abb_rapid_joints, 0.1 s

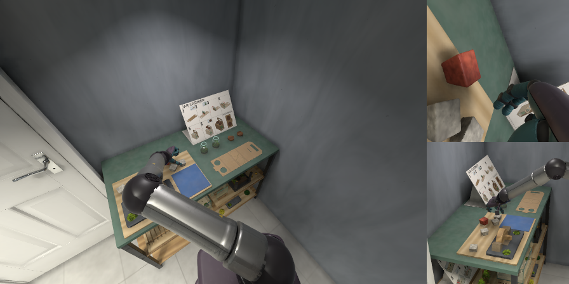R joints -59 73 -41 70 -18 22 37, 659 268 83, 19 -54 -82, 95 31 1, 71, tips 15 4 124, 24 89 125, 6 89 126, -10 40 66, -21 39 60. Torso joints 752. Camera 23 144 840, 70 -11 -71, -15 -99 0
MoveAbsJ [-58.7,73.5,-41.3,70.4,-17.7,21.8,37.2], vmax, fine, tool0;
g_MoveTo 70.5;
Set_thumb [15.0,3.9,124.4];
Set_index [23.8,89.4,125.2];
Set_middle [6.2,89.4,125.5];
Set_ring [-10.1,40.4,66.1];
Set_little [-21.3,38.7,59.9];
Set_torso [751.6];

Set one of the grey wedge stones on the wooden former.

MoveAbsJ [-58.7,74.3,-41.5,69.8,-18.1,22.0,37.1], vmax, fine, tool0;
g_MoveTo 70.2;
Set_thumb [15.0,3.9,124.5];
Set_ring [-10.1,40.4,65.8];
Set_little [-21.0,38.7,60.0];
